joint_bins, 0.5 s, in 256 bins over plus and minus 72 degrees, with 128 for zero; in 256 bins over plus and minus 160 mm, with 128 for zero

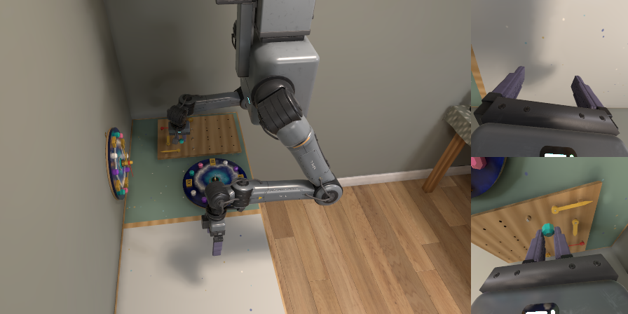R joints -10 9 -5 107 -49 -105 148, 338 -272 105, -2 -33 -94, 100 -6 0, 21. L joints -37 10 6 135 11 -94 -6, 245 348 171, 9 18 -98, -7 98 18, 94. Torso joints 775. Base. Camera 296 986 1233, -13 -69 -71, -99 15 3

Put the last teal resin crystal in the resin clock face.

127 139 76 136 178 118 144 0 128 128 128 128 128 128 128 255 128 128 128 128
